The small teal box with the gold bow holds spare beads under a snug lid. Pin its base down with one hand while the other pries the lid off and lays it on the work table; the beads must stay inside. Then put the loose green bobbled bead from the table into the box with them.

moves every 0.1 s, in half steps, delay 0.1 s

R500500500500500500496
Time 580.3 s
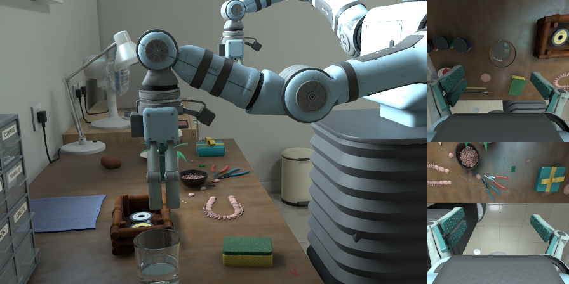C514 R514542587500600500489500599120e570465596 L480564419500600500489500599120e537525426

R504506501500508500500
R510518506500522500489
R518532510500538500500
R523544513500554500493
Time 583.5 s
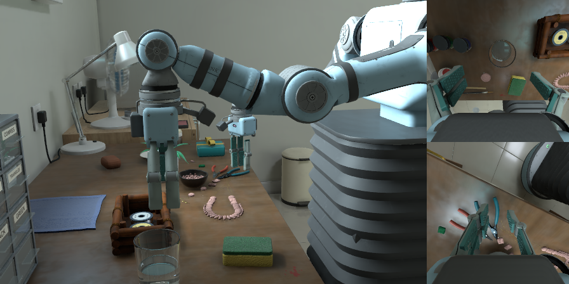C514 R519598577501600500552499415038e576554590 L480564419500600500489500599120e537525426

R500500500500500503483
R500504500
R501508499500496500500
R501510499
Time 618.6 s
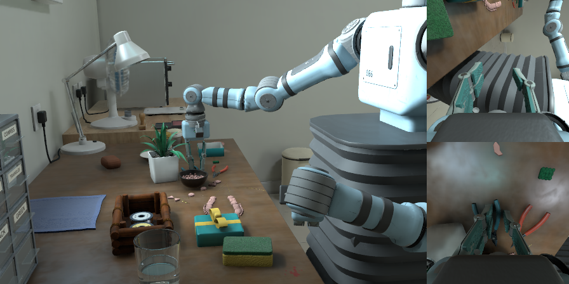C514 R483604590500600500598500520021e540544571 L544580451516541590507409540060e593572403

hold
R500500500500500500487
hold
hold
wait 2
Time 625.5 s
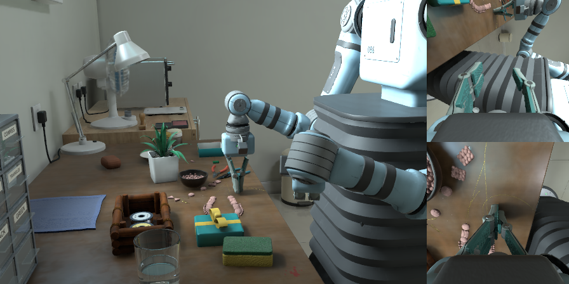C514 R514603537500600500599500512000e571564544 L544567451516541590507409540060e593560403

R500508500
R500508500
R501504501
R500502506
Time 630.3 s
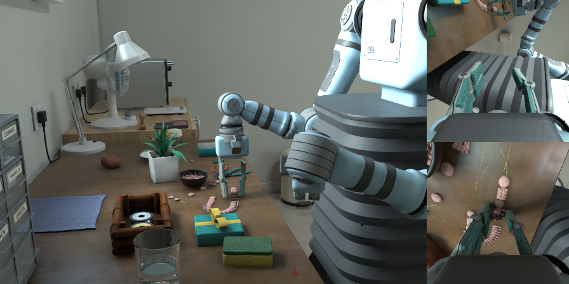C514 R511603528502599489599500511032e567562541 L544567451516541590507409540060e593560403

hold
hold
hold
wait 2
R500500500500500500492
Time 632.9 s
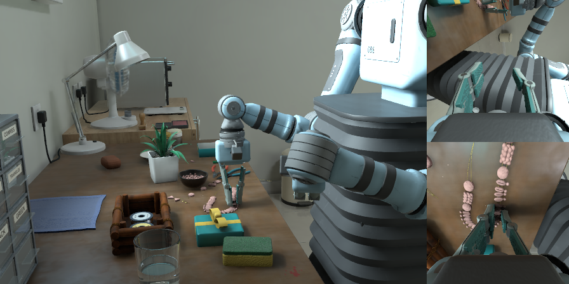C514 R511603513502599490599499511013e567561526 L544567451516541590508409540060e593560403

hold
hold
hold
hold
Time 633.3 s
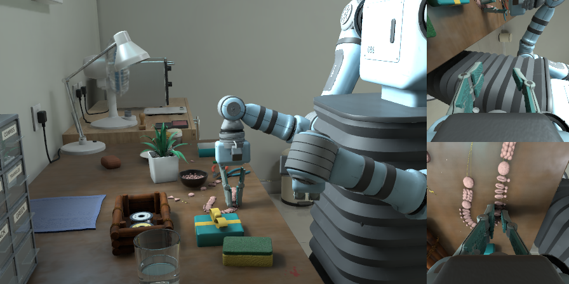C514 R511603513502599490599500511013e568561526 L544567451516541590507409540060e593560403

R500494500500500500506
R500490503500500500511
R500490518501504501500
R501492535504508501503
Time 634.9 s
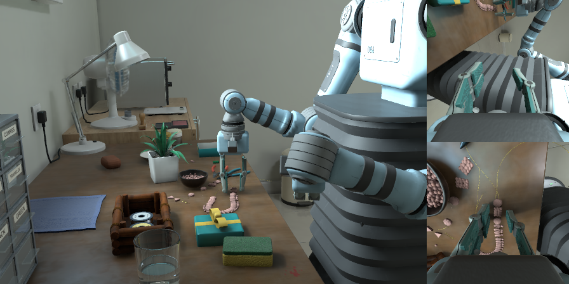C514 R511602537500600500600500494031e568563545 L544567451516541590507409540060e593560403

hold
hold
R500500500500500500496
R501504499
R503508500
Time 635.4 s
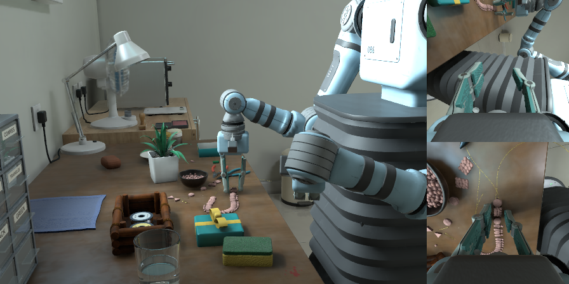C514 R511603537500600500600500494027e568563545 L544567451516541590507409540060e593560403

R501508501
R501506501
R500506500
R500506500
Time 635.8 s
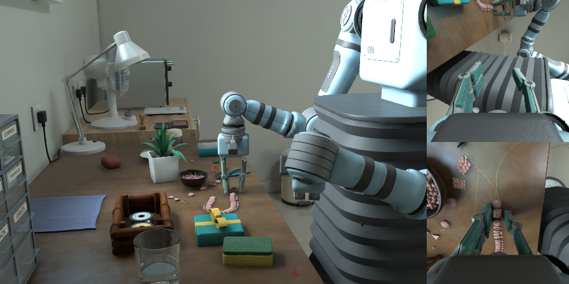C514 R512604538500600500600500494027e569563545 L544567451516541590508409540060e593560403

R500500500
hold
hold
hold
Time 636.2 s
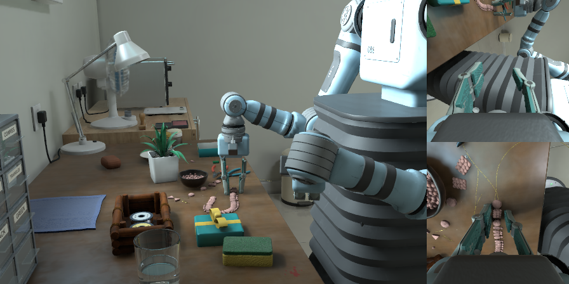C514 R511604537500600500600500494027e569563545 L544567451516541590507409540060e593560403

hold
hold
R500500500500500500484
hold
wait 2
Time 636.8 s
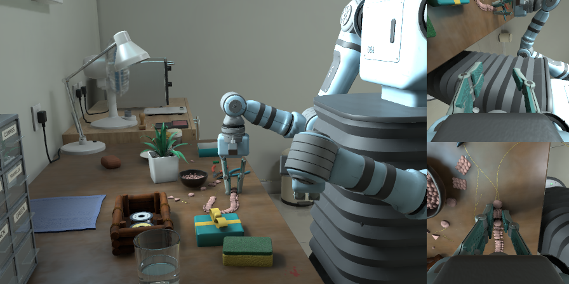C514 R511604538500600500600500494016e569563545 L544567451516541590507409540060e593560403

hold
R500498500500500500493
R500496500500500500504
hold
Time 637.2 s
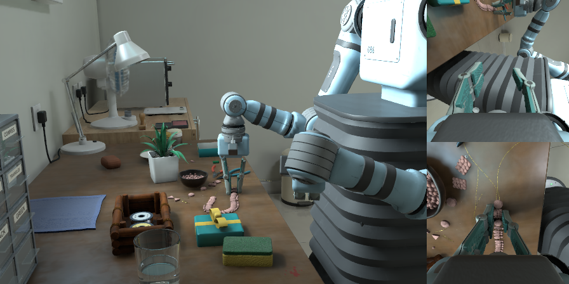C514 R511604537500600500600500494016e569563545 L544567451516541590507409540060e593560403

hold
hold
hold
hold
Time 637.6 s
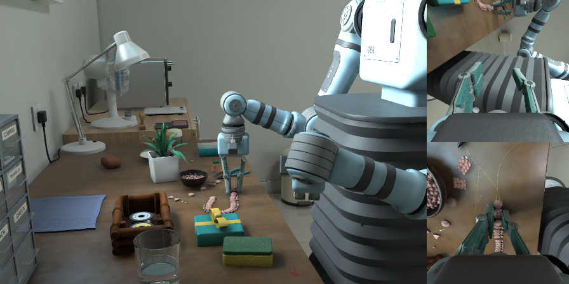C514 R511604537500600500600500494016e569563545 L544567451516541590507409540060e593560403

R500500494
R499500489
R498500485500498500500
R496498480500496500500
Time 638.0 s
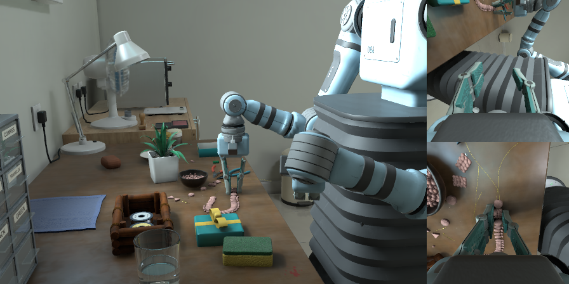C514 R511604536500600500600500494016e569563542 L544567451516541590507409540060e593560403

R496498478
R497500479501498501500
R497500479500496500500
R497500479500494500500
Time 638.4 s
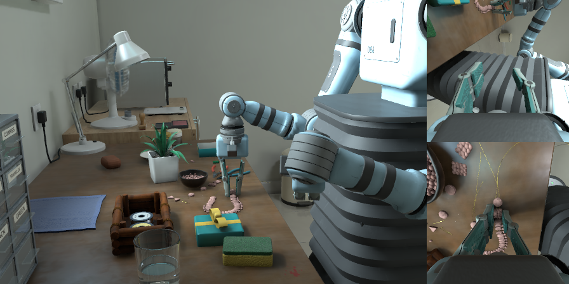C514 R511604531500600500600500497016e568563537 L544567451516541590507409540060e593560403

R497500479500494500500
R499500477499492501500
R499498477499490501500
R499498477500490500500
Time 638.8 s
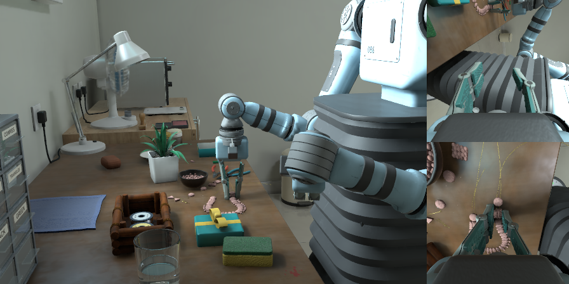C514 R510604527500600500600500502016e568562533 L544567451516541590507409540060e593560403

R499500477500490500500
R499500480500492500500
R499500483500492500500
R499500486500494500500
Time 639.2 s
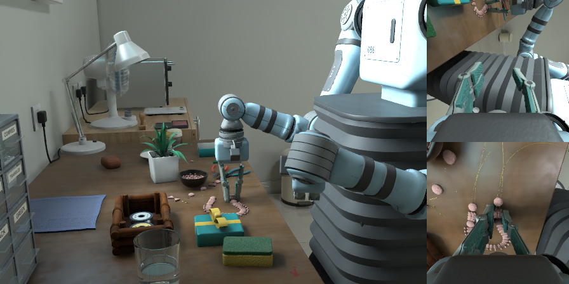C514 R510604522500600500600500509016e567562529 L544567451516541590507409540060e593560403

hold
hold
hold
hold
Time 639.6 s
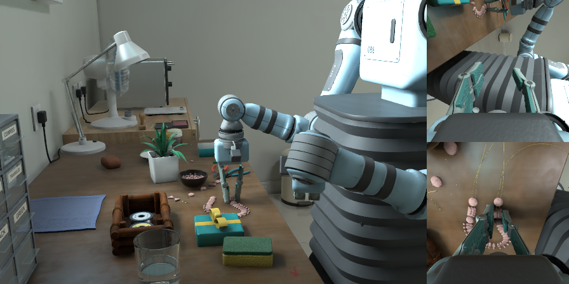C514 R510604521500600500599500511016e567562528 L544567451516541590507409540060e593560403

R500500500500500500511
hold
hold
hold
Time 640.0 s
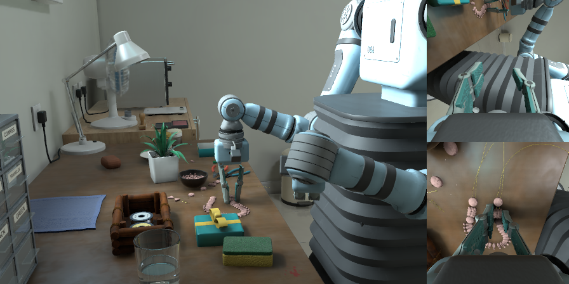C514 R510604521500600500599500511027e567561528 L544567451516541590507409540060e593560403

R500496500
R501488501
R502484513500488503500
R508488534502470507500
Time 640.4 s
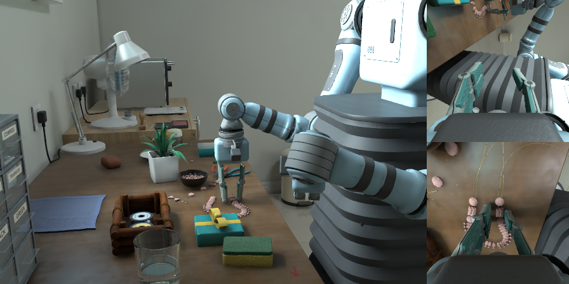C514 R510602521499600500599501512027e568562528 L544567451516541590507409540060e593560403

R511492550502454510497
R513496557499442510500
R514500553500434506495
R514504542503432500500
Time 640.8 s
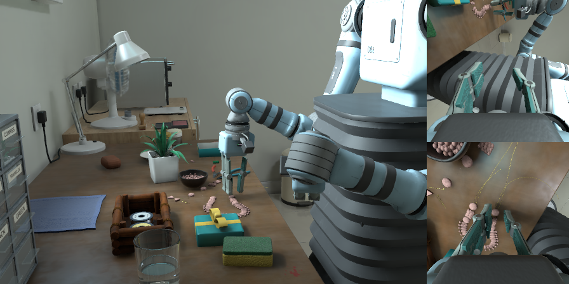C514 R512600532492600499588508547022e573564541 L544567451516540590507409540060e593560403

R515504535505428497500
R515504532505426497500
R513504533504426496497
R513502533504428496500
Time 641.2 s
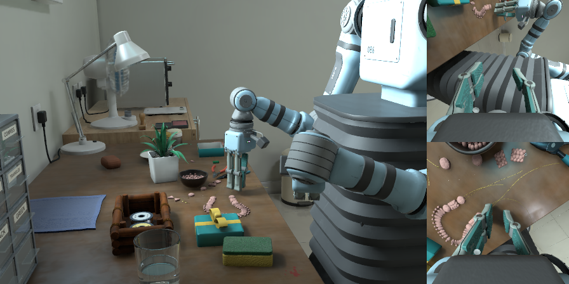C514 R515601539494600498551505586020e574564550 L544567451516540590507409540060e593560403

R513502533504426496500
R512504532504426496500
R513504530505430497497
R511502526504442498500
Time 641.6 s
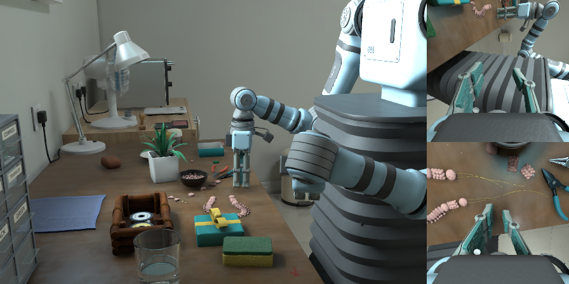C514 R518602546499600499498501600017e576563557 L544567451516541590507409540060e593560403

R507502519503458497500
R503502508501480499500
hold
hold
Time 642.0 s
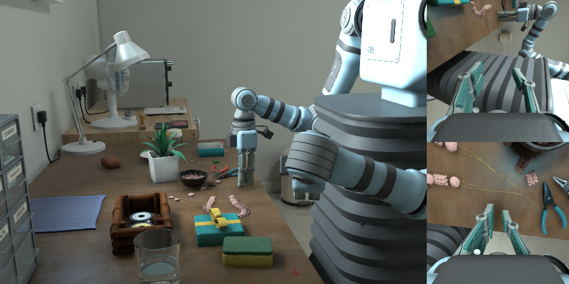C514 R519602549500600500473500596016e576562559 L544567451516541590507409540060e593560403

R499500499500500500500
R496500499500496500500
R492502500500492500500
R492504500500492500500
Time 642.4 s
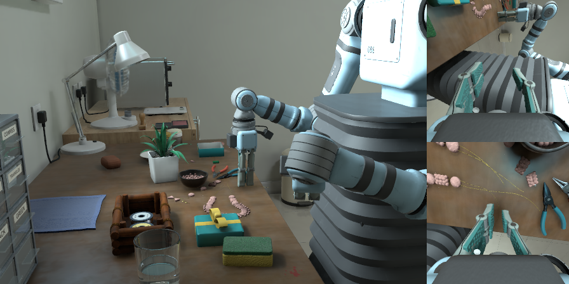C514 R519602549500600500471500596016e575562559 L544567451516541590508409540060e593560403

R492506500500492500500
R494506500
R499506499
R500506500
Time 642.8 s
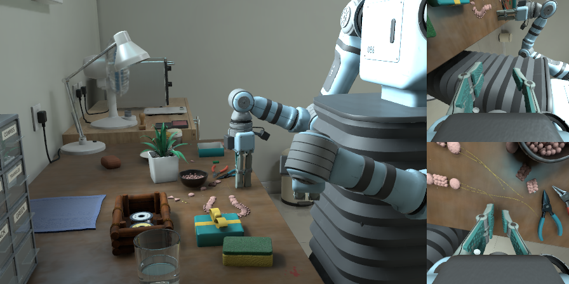C514 R517604549500600500467500594016e574562558 L544567451516541590507409540060e593560403

R500506500
R500500500
hold
hold
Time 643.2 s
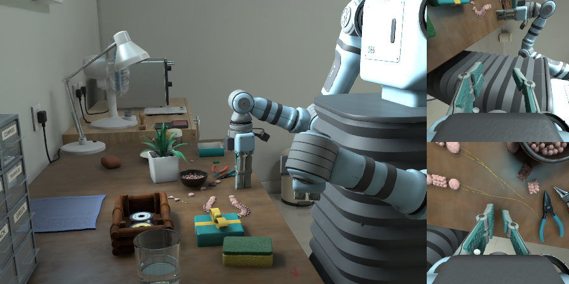C514 R517604549500600500467500594016e575562558 L544567451516541590508409540060e593560403

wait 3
R500502500
R500504500500500500484
R500506500
hold
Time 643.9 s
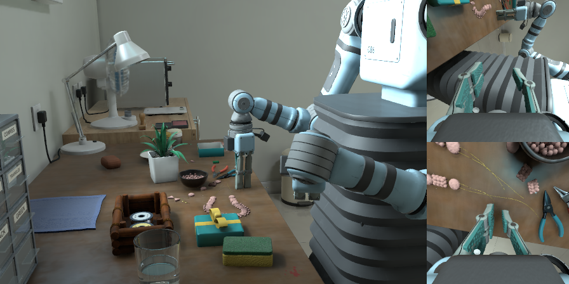C514 R517604549500600500467500594013e575562558 L544567451516541590508409540060e593560403

hold
R501500501
R501494501
R500486500
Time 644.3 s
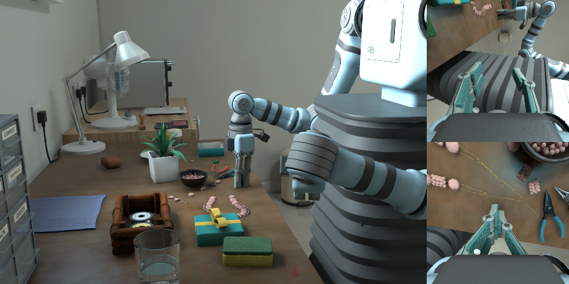C514 R517605549500600500467500594000e575562558 L544567451516541590507409540060e593560403

R500488500
hold
hold
hold
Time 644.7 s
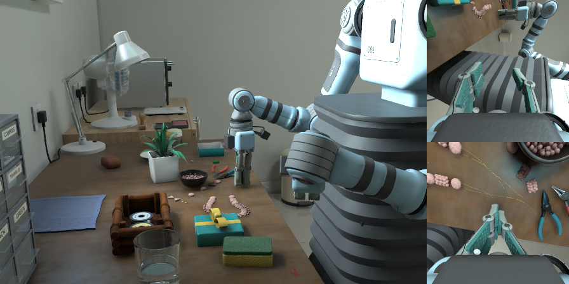C514 R517603549500600500467500594000e574562558 L544567451516541590507409540060e593560403

R497500500500496500516
R493500499500490500500
R494502497500490500500
R497504500
R500506500
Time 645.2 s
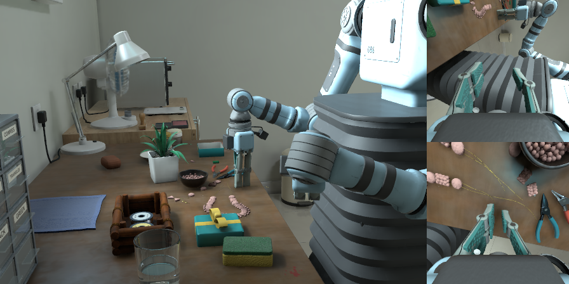C514 R516603549500600500462500592016e574562558 L544567451516541590507409540060e593560403

R500506500
R500506500
R500506500
R500500500
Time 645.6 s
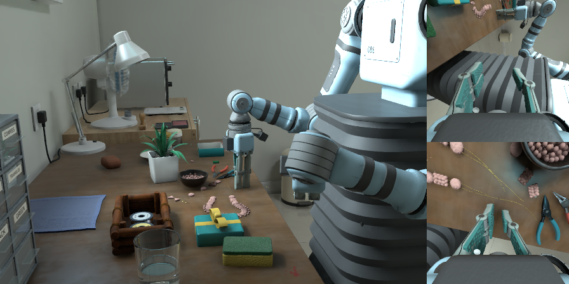C514 R516604549500600500461500592016e574562558 L544567451516541590508409540060e593560403

hold
hold
hold
hold
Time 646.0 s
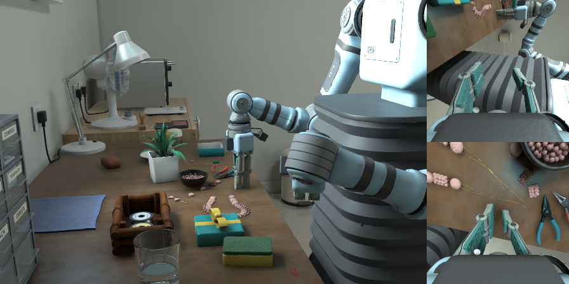C514 R516604549500600500462500592016e574562558 L544567451516541590508409540060e593560403

hold
R500500500500500500494
R500502500500500500491
hold
R500502500
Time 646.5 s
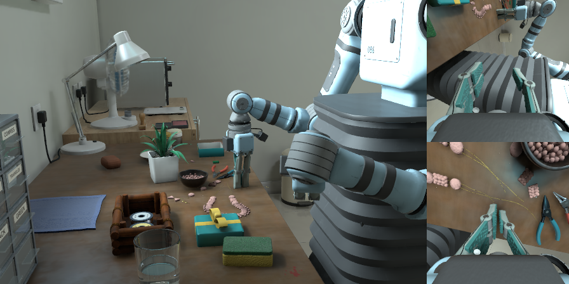C514 R516605549500600500462500592004e574562557 L544567451516541590508409540060e593560403

hold
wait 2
R500502500500494500500
R500502500501486499500
R501504501501474499500
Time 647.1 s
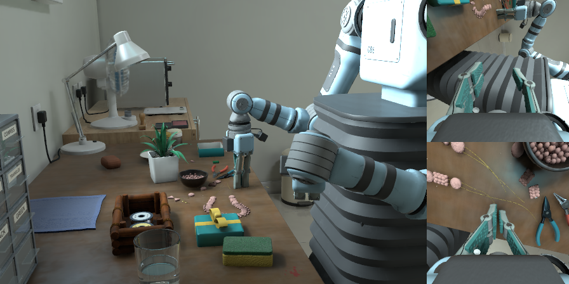C514 R516605549500600500457500590004e573562557 L544567451516541590508409540060e593560403

R501504501500462500500
R501504501500450500500
R501504501500438500500
R501504501500430500500
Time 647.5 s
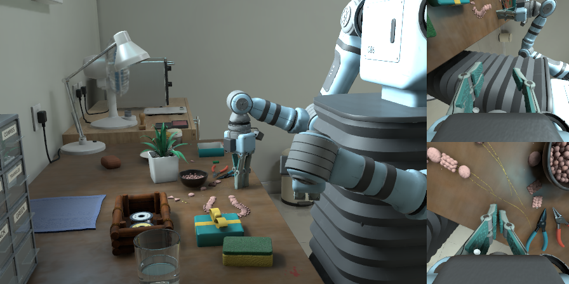C514 R516605549500600500428500570004e574562557 L544567451516541590508409540060e593560403

R501504501500428500500
R499504501500424500500
R499504501500426500500
R499504501500430500500
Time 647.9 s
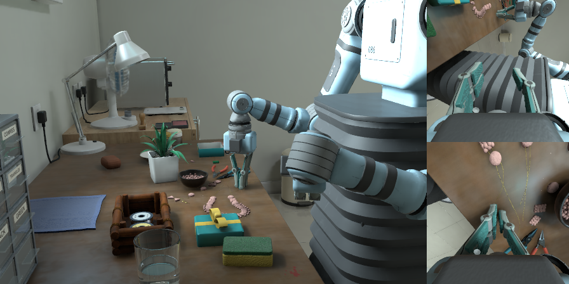C514 R516605549500600500403500522004e574562557 L544567451516541590508409540060e593560403

R499504501500442500500
R500504500500466500500
R500504500500488500500
hold
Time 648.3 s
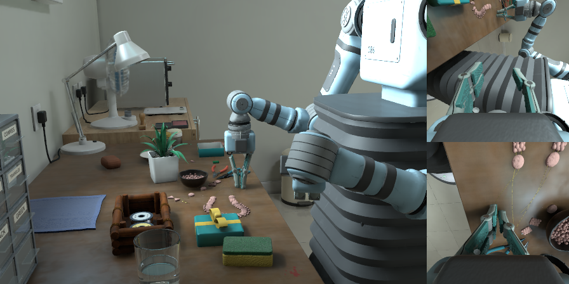C514 R516605549500600500400500495004e574562557 L544567451516541590508409540060e593560403

hold
R500502500500482500500
R500502500500460500500
R500502500500442500500
